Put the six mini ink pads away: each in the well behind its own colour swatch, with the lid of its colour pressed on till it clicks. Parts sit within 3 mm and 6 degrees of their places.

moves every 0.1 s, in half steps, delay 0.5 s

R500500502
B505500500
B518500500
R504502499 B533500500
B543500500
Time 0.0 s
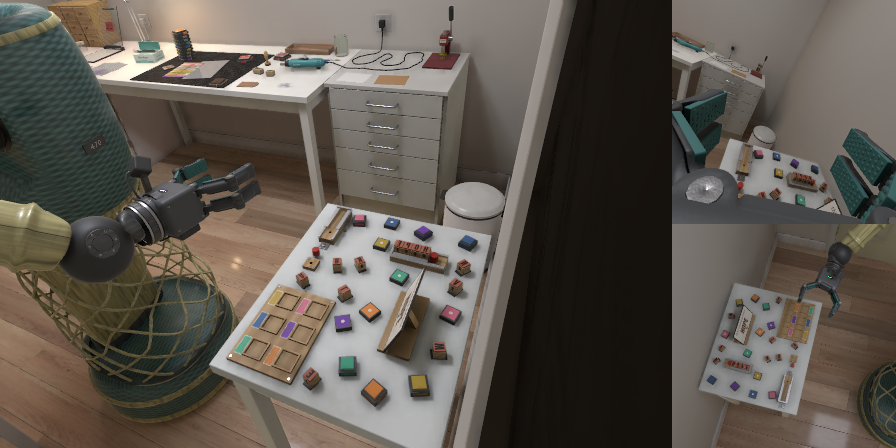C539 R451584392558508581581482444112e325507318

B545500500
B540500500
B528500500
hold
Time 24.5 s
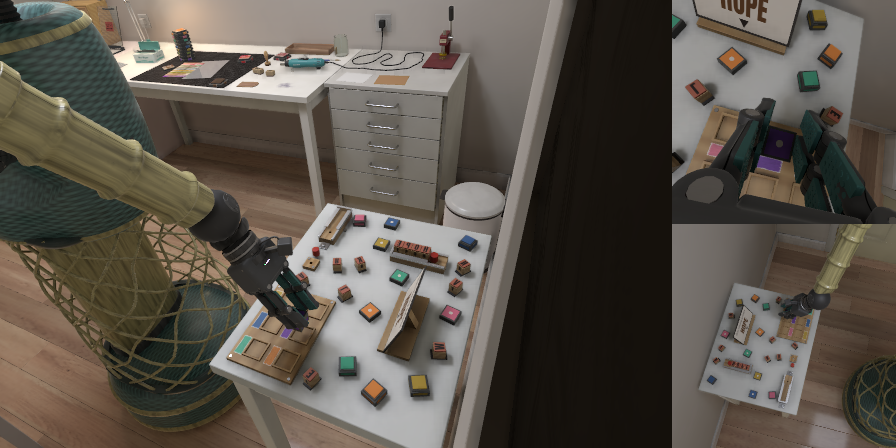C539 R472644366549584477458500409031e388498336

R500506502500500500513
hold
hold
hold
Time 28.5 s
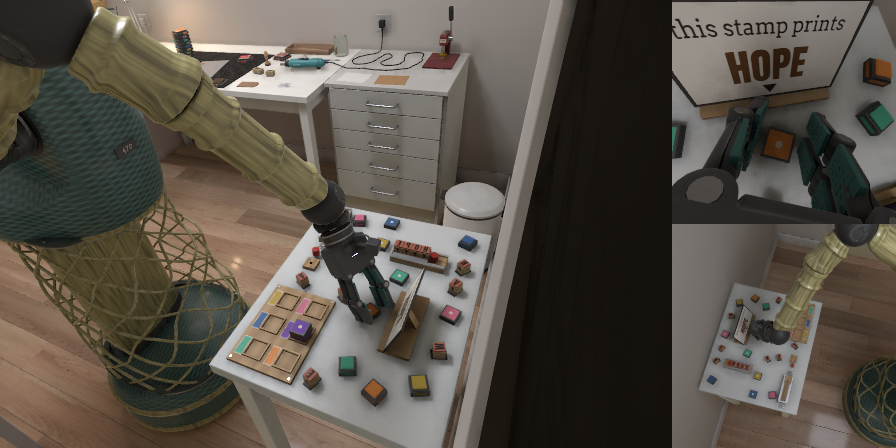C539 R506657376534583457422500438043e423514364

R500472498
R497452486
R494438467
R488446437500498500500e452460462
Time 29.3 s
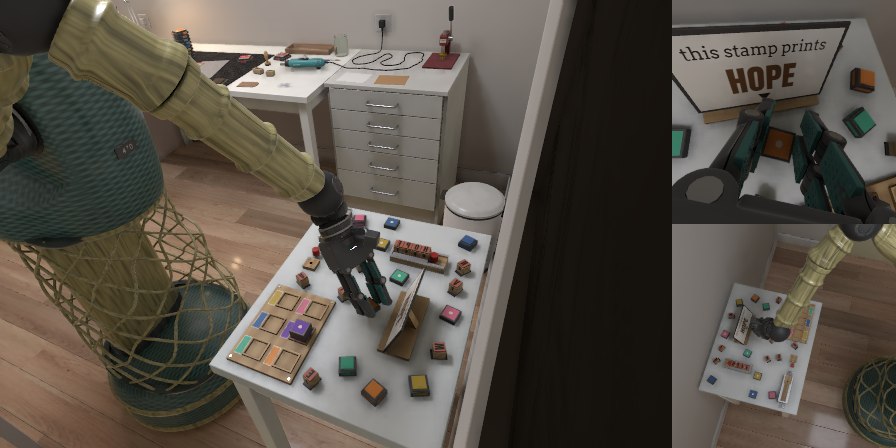C539 R506649374535583456422500438031e420510363

R488520435500494500500
R491518455500496500500
R493514475498496500500
R496506489
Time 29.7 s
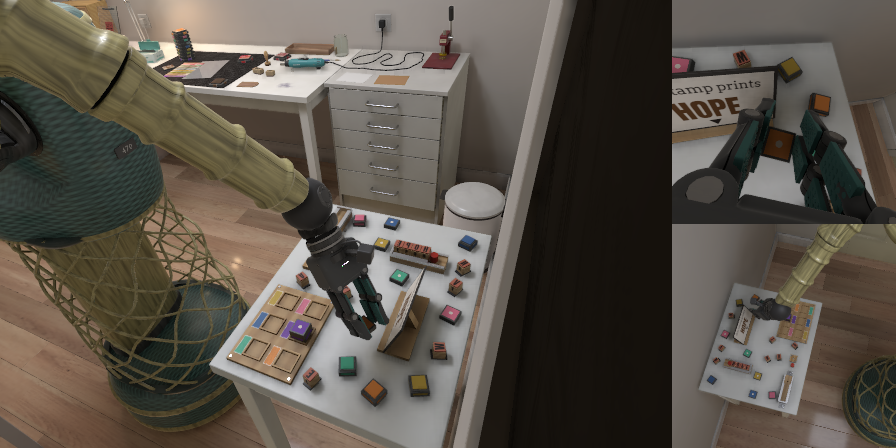C539 R502643358536583458424500435031e409504353

hold
hold
hold
hold
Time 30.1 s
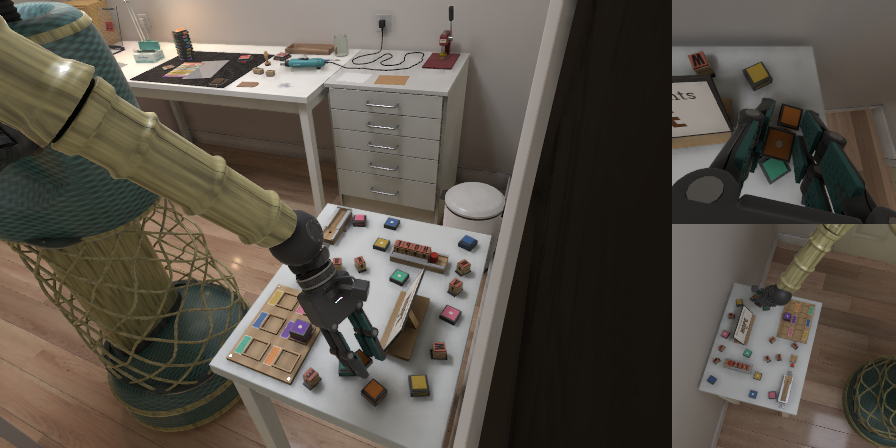C539 R499647342538583460428500431031e404506343

R500498502
hold
R500498502
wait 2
R507500493
R511502486
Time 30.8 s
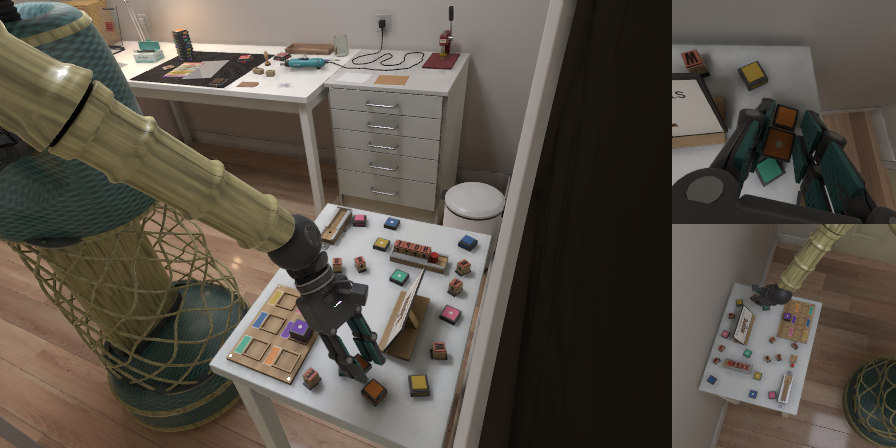C539 R499648342538583460428500431031e404507343

R519504474
R524506467
R519510474
R513516485
R507518493
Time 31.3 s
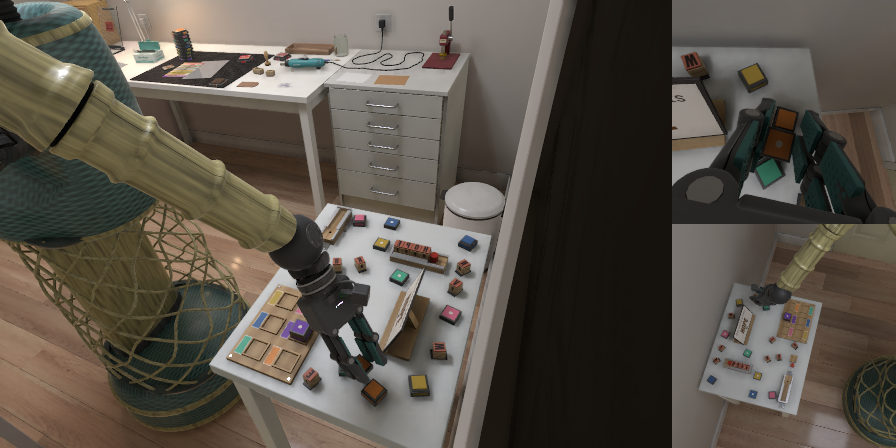C539 R500648341538583460428500431031e404507343

R502520498
R500524500
R500526500
R500534500
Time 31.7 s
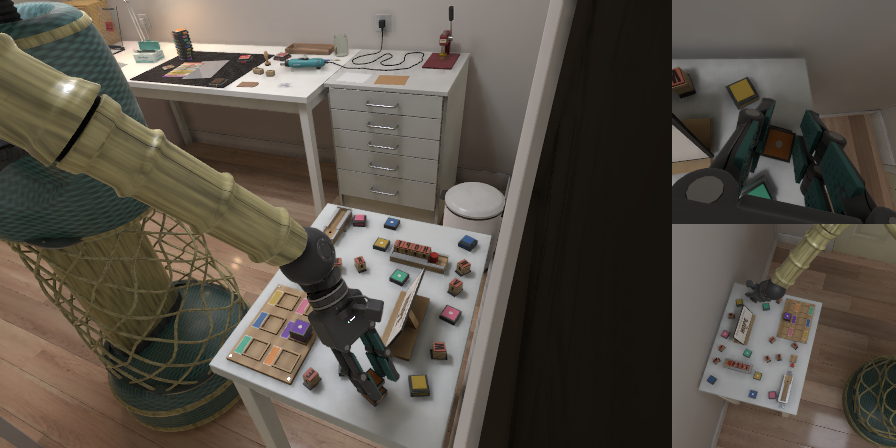C539 R504650335538583460428500431031e405510341

R502544500
R502544498502498502500
hold
hold
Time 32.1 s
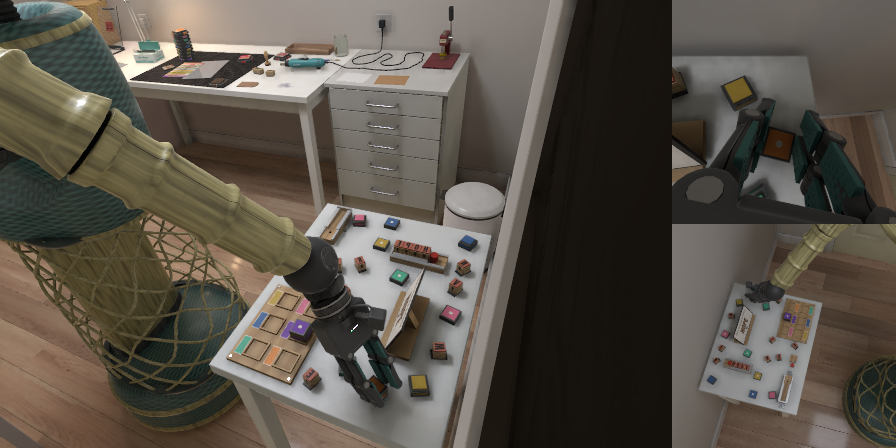C539 R505653334539583460428500431031e407514341

R500518500
R498502500502500502510
R498500500502500502507
hold
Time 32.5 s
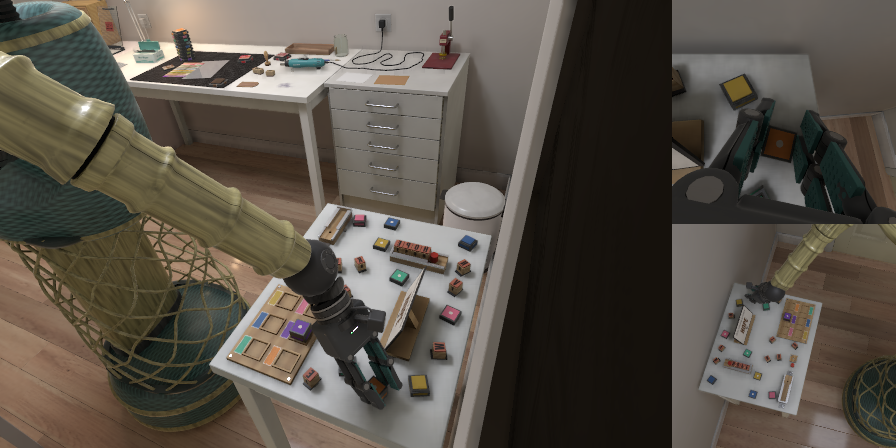C539 R505655334539583459428500431031e408515340

hold
R500496502
R500494502
R500490500e502490508
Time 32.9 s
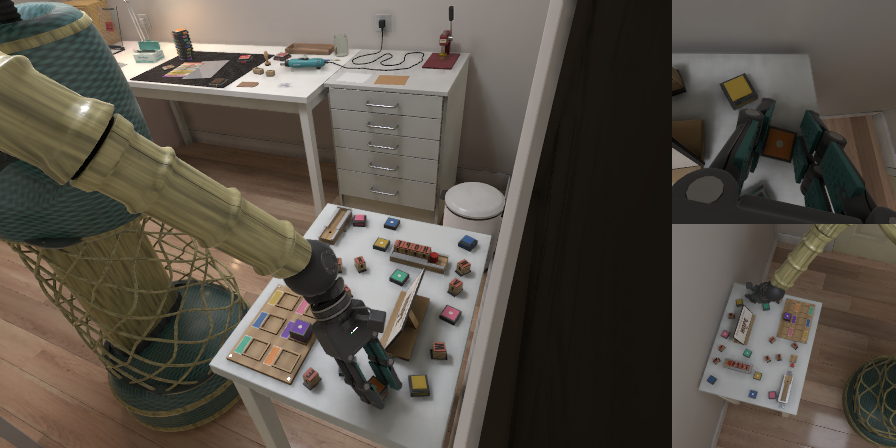C539 R505655334539583460428500431031e407515340

Re502492508
hold
hold
R500500500500500500481
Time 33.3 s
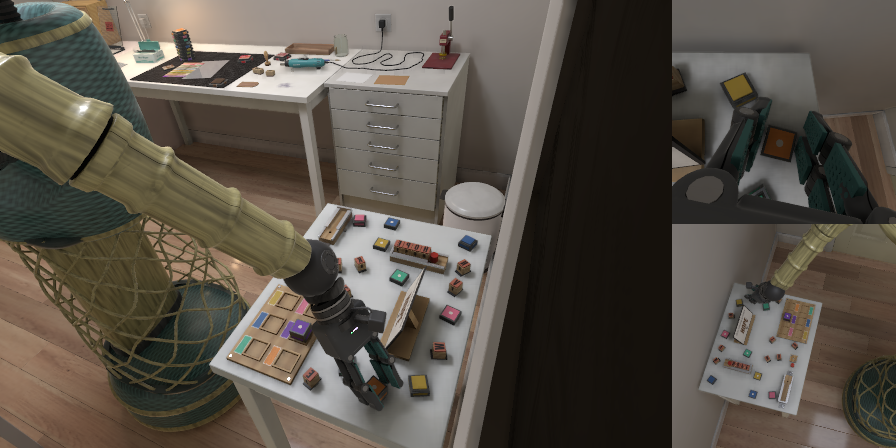C539 R505655334539583460428500430038e407515340

hold
hold
hold
hold
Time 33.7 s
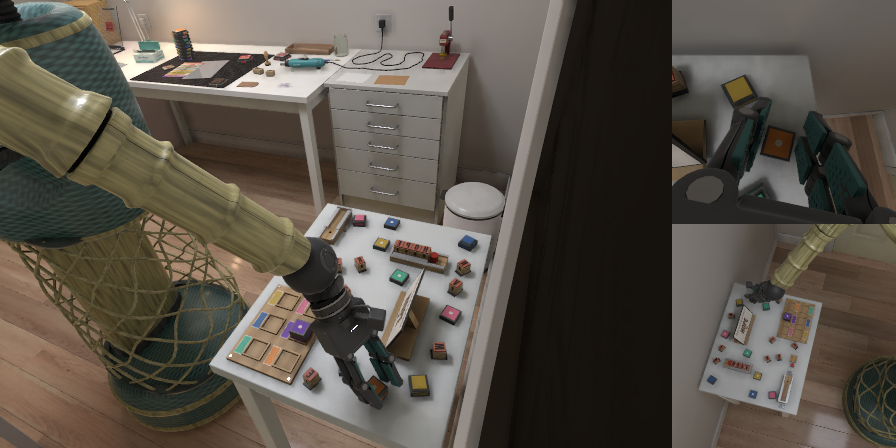C539 R505653334539583460428500430038e407513341

hold
R500488502
R498474502
R489454506
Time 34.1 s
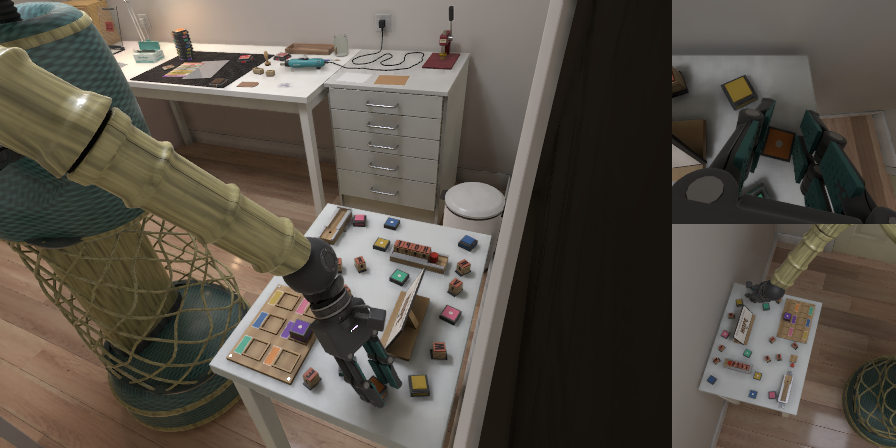C539 R505653334539583460428500430031e407513341

R474442513500496500500
R450446524500490500500
R427464532500486500500
R415482537500482502500
R414494539500478502500
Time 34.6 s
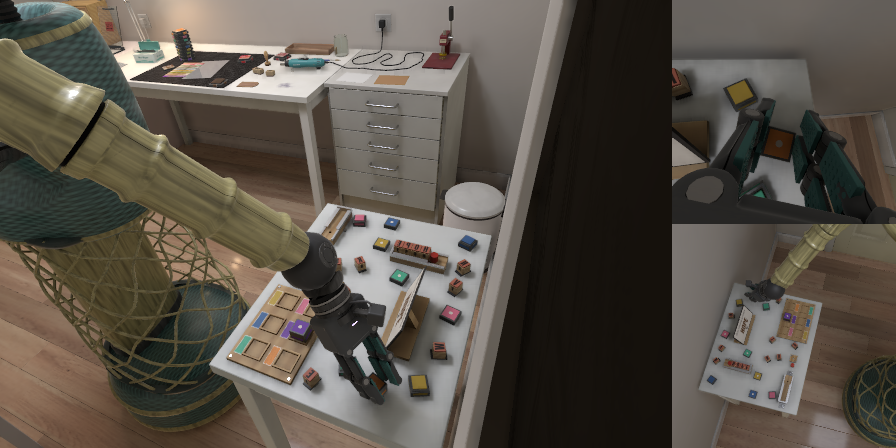C539 R505651334539583460428500430031e406511341

R414502539500478500500
R414508539500478500500
R427514534500478502500e455502466
R442516527502480502500e464506472
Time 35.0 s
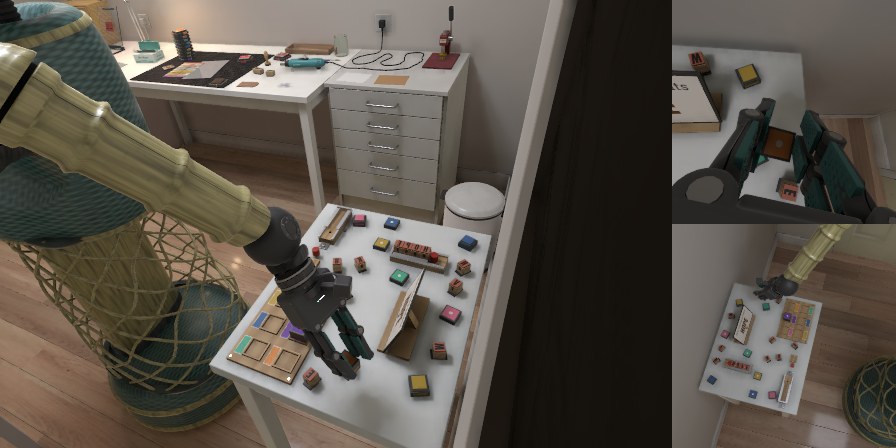C539 R492640340542583464434500425031e395501339

R461514520502484502500
R478508510500490500500
R491504504
hold
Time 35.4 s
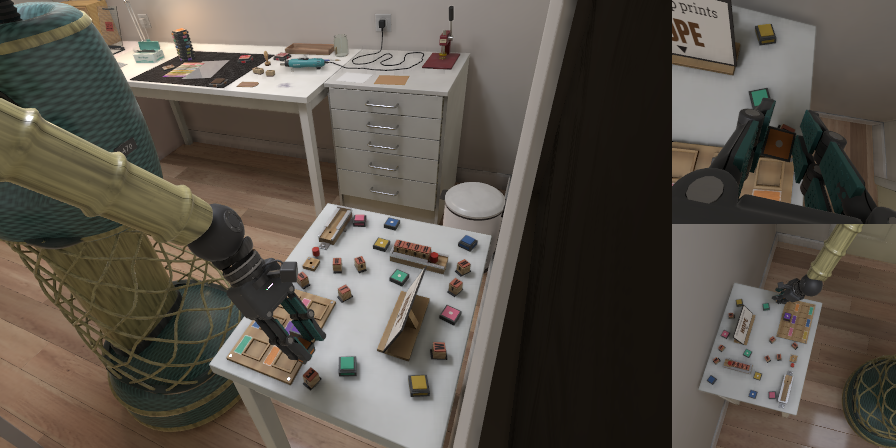C539 R473640348548583471448500415031e381498331

hold
hold
R500510500
R500520500
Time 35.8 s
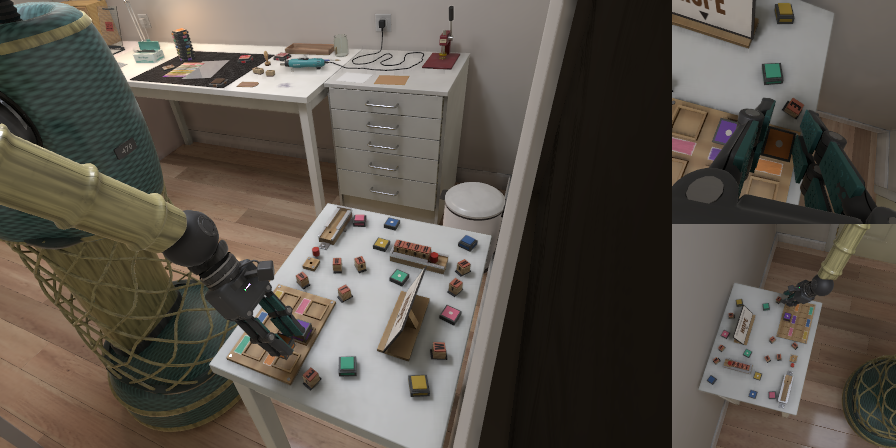C539 R466643352550583476457500410031e375500325

R500530500
R500532502
R500526502
R500518500
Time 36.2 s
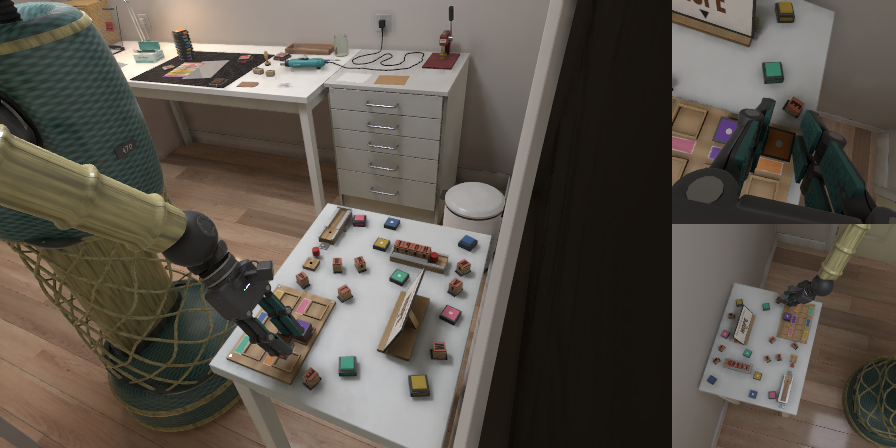C539 R466643352550583476457500410031e375500325

R500512500500498500500
R500506500500498500513
R500502500
hold
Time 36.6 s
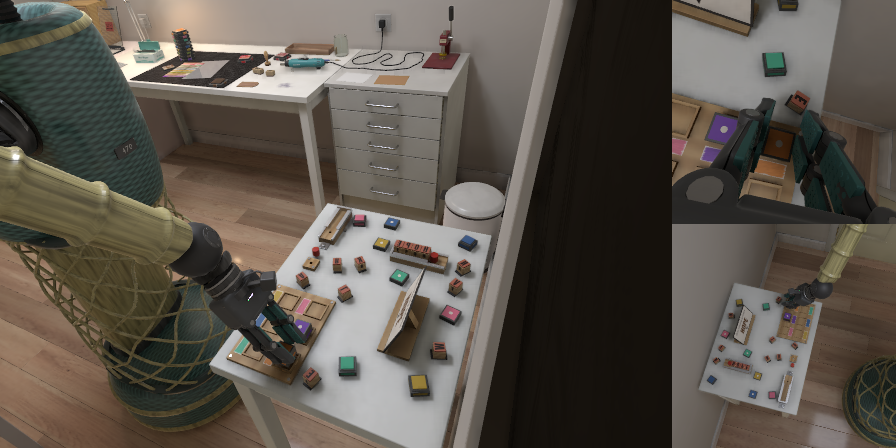C539 R466649352550583476457500410031e378505323

R500500502
hold
hold
hold
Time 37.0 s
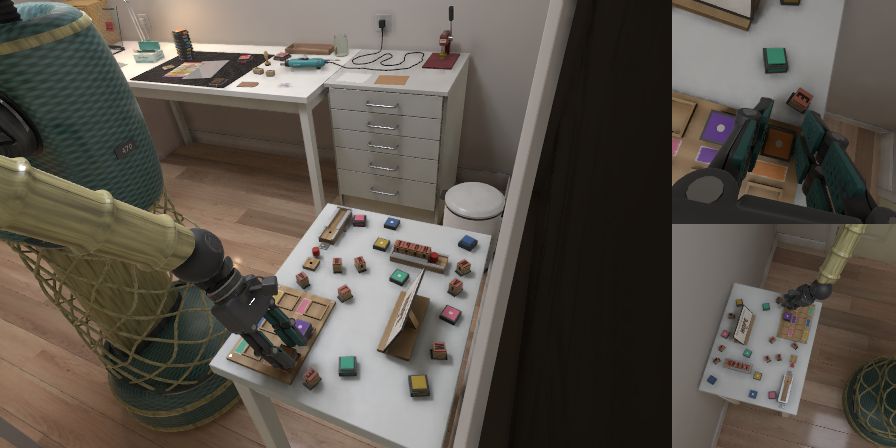C539 R466652352550583477458500409042e379508321

R500488500500500500497
R503474504
R522464520500502500497
R548464540500504500500e543464553
R567476554498506500500e568474566
R575488563498506498500e578492567
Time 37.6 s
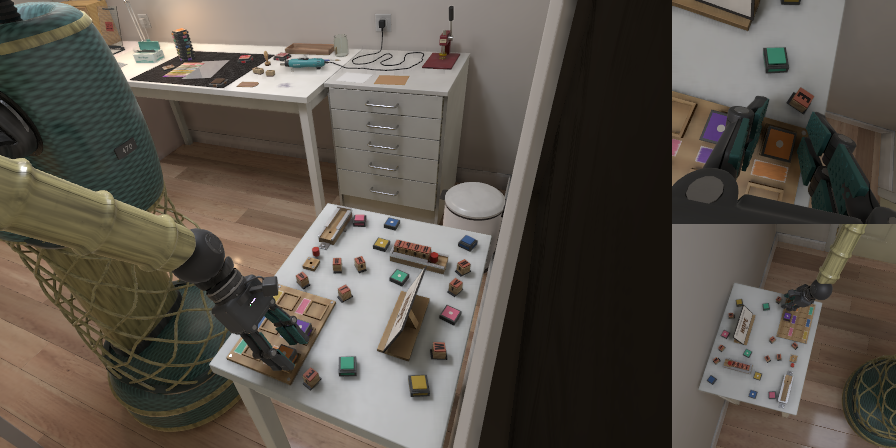C539 R466652352550583477458500409044e379508321

R578496565500508498500
R580498564500508498500
R580500566497508496500
R580498566497508496500
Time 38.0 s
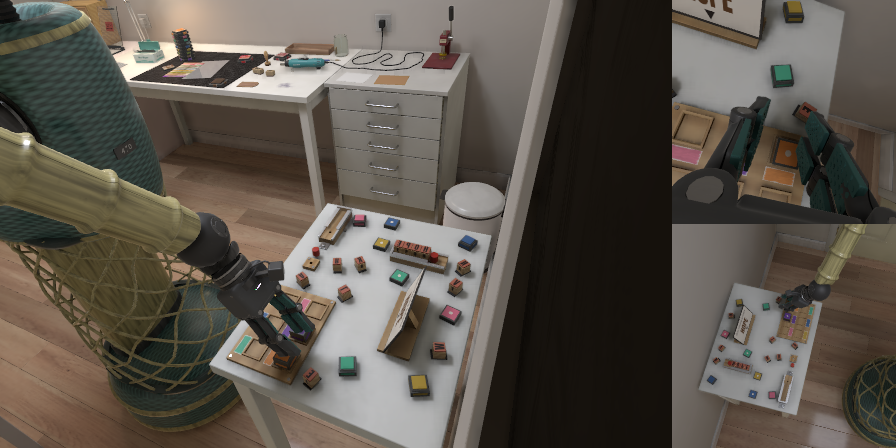C539 R471645356550583476456501410041e382502328

R580500566500508498500e567514575
R580498564499508496500
R578500567499508496500
R577502563500508498500
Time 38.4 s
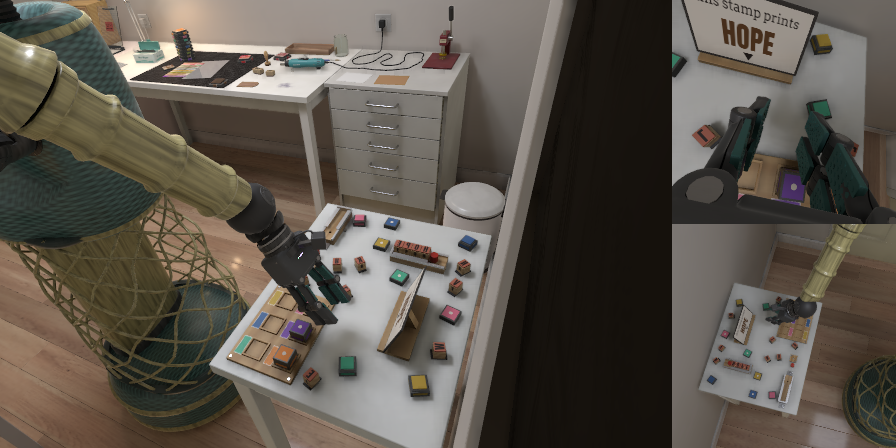C539 R488644370549583472451500413041e399502342

R567506554498508498500
R555508544497506496500
R537508532499504496500
R522504518
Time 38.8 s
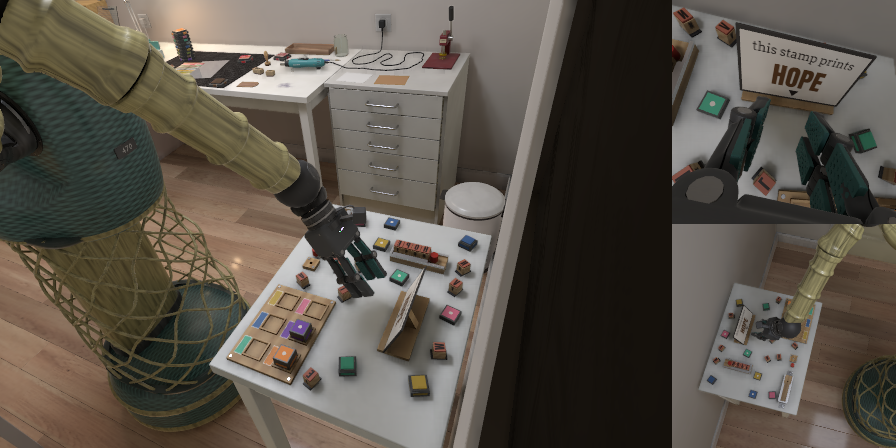C539 R506644385549581468446500416041e414505358

R510502508500502498500
hold
hold
hold
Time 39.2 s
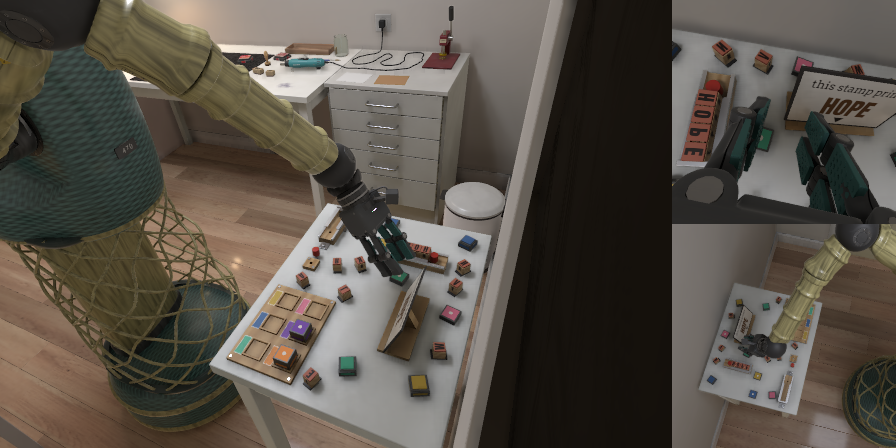C539 R521645397548580464441499420041e425511371

hold
hold
R500508500
R498518498
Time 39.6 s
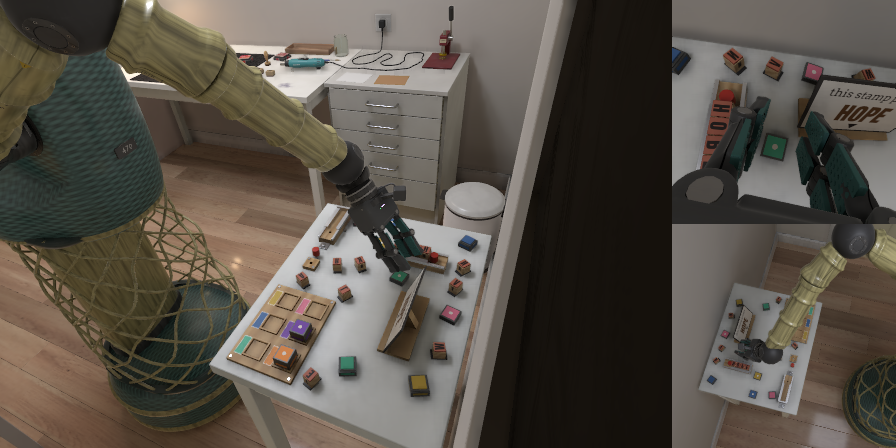C539 R524646399548580463439500421041e428513374

R498530500500498500500
R500540500
R500538500e513522506
R500528500e512516508
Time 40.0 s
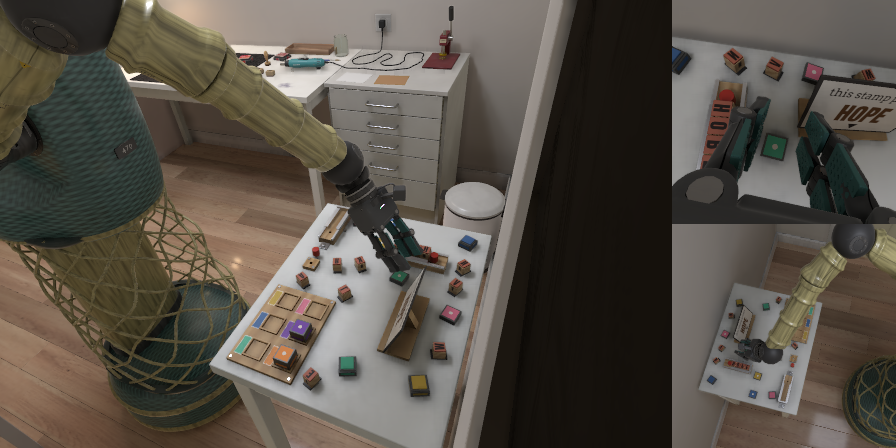C539 R524646399548580463439500421041e427513373

R498516500
R498510500
hold
hold
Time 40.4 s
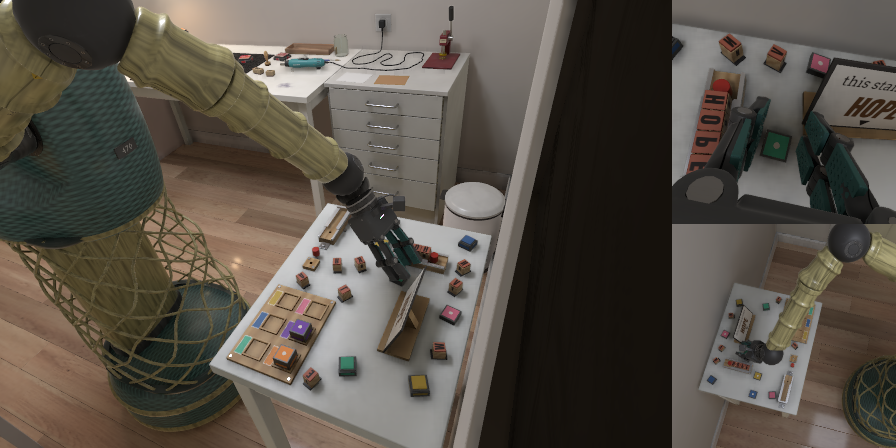C539 R524653399548580464440500420041e430518373

R500498502500500500478
hold
hold
hold
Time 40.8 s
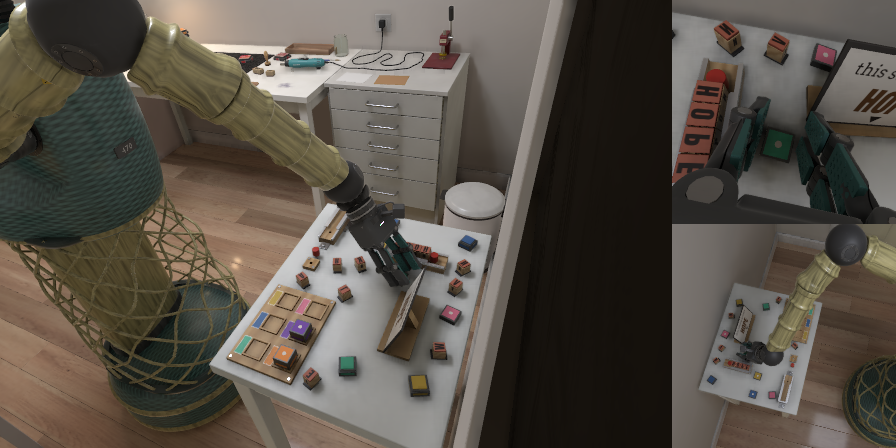C539 R524657399548580464440500420041e431520374

hold
hold
R500488500
R500474498
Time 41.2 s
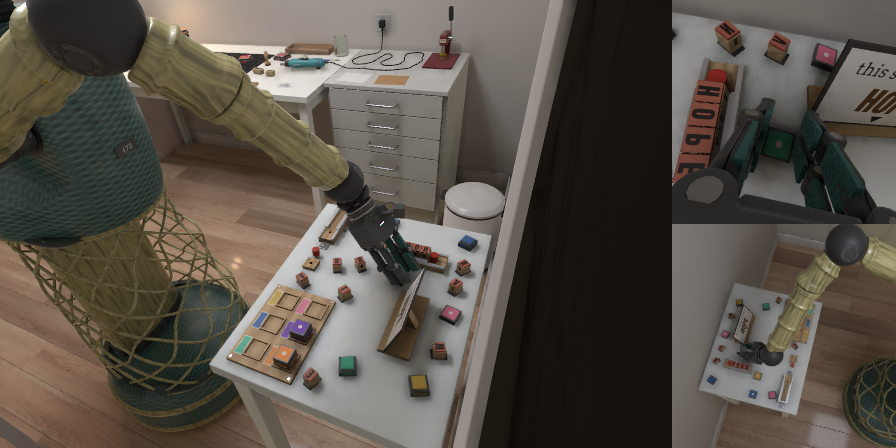C539 R524657399548580464440500420031e431520374

R493452487500498500500
R486440472500496500500
R478448447500488502500
R470466426500478502500
R463482413502472500500e436472419
